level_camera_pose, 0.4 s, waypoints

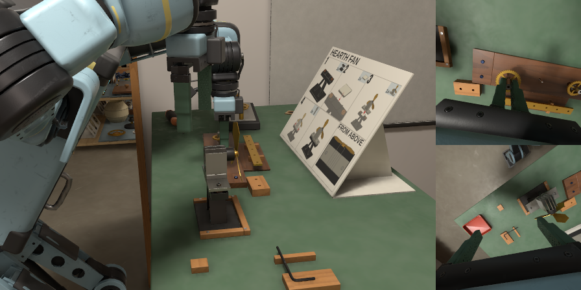R -38 184 655, 0 100 0, 21 0 98, 110. L 8 362 1007, -1 100 -1, -2 1 100, 11. Base. Camera 440, -1 34 94, 100 2 0
R490546414500600500521500598110 L502591502499600499498501600011 B500500500

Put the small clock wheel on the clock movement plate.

L504577516499600499498501600000
